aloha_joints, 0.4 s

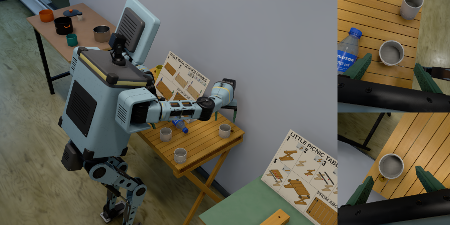R joints 101 23 -82 51 -107 102 -18, 606 -285 841, -23 -22 -95, -71 70 1, 93. L joints 95 19 -100 124 -127 54 21, 294 -86 834, -1 -57 -82, -100 1 1, 93. Torso joints 418. Base. Camera -629 -1434 2251, 45 63 -63, 81 -59 -1
[1.653, 0.336, -1.747, 2.170, -2.220, 0.950, 0.365, 0.85, 1.770, 0.400, -1.431, 0.888, -1.865, 1.773, -0.316, 0.84, 0.418, 0.000, 0.000, 0.000]

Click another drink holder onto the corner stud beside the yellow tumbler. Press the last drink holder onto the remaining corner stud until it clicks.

[1.572, 0.250, -1.778, 2.018, -2.277, 0.903, 0.327, 0.85, 1.702, 0.415, -1.448, 0.863, -1.888, 1.689, -0.340, 0.84, 0.418, 0.000, 0.000, 0.000]
